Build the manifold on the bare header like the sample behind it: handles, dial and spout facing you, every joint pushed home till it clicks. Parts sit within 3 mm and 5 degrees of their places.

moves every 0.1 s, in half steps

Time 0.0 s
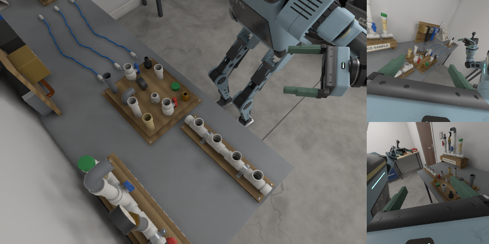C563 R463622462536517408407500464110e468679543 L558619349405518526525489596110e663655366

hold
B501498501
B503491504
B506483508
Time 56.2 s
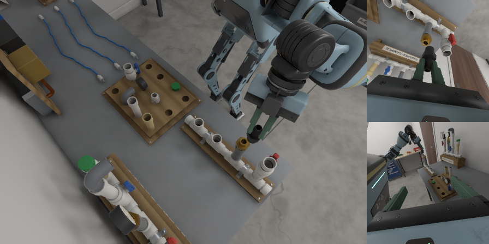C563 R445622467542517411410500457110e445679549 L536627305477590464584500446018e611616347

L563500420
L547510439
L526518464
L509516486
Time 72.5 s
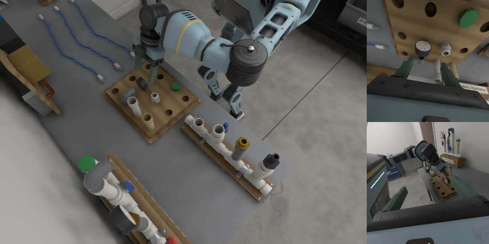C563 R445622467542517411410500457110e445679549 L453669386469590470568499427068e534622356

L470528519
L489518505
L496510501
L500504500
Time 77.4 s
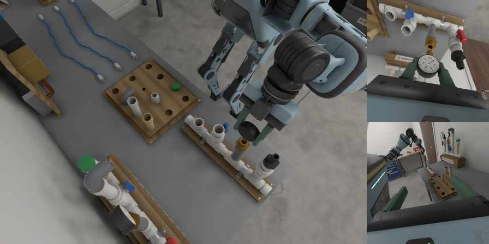C563 R445622467542517411410500457110e445679549 L530633309468590470568500426049e612619347

L500500500
hold
hold
hold
L500508500
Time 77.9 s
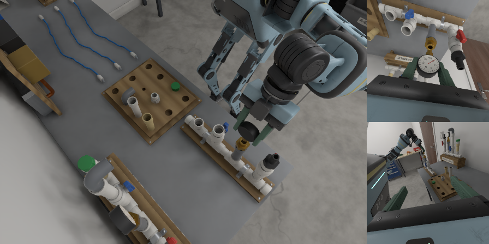C563 R445622467542517411410500457110e445679549 L530633309468590470568500426049e612619347

L499516498
L500520497
L502518499
L501516502
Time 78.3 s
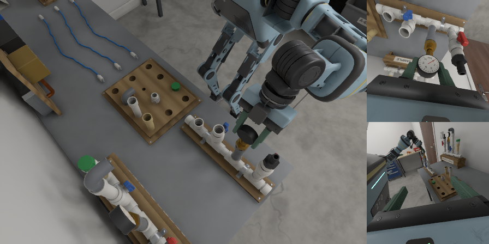C563 R445622467542517411410500457110e445679549 L530637308468590470568500426049e613621347

L500516503
L499522498502500499500
L500524497503500498500
L499530498
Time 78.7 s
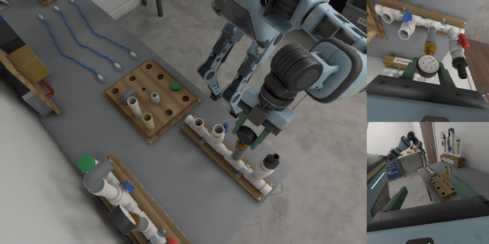C563 R445622468542517411410500457110e445679549 L530639309468590470568500427049e614621347

L500540497504500495500
L498544497505500494500
L499548496
L499550496508500494500
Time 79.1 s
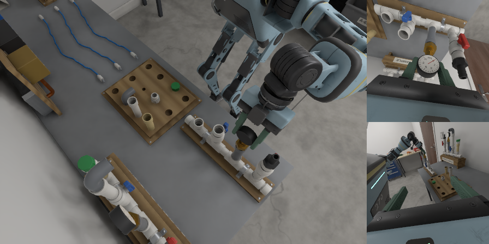C563 R445622468542517411410500457110e445679549 L530639309468590470568500427049e614621347

L499544496
L499524496505500496500
L499502498502500499500
L499496498
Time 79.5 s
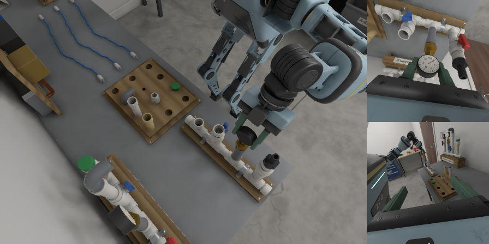C563 R445622467542517411410500457110e445679549 L530639309468590471568500427049e614622347

L500496500
hold
hold
L500496500500500500519
hold
